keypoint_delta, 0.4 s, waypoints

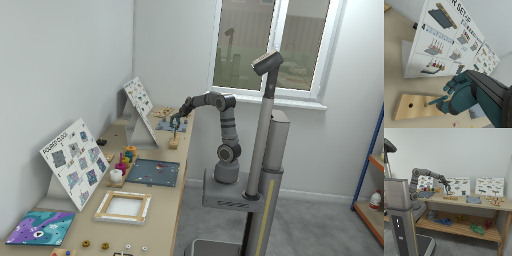R -47 678 1854, 0 100 0, -77 0 64, 26, tips 13 21 104, 17 58 105, 3 61 105. Base. Camera 1625, 3 34 94, 100 -9 0

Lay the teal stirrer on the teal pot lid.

R500527500496499502503499497t500503500i500498500m500498500 B500500500
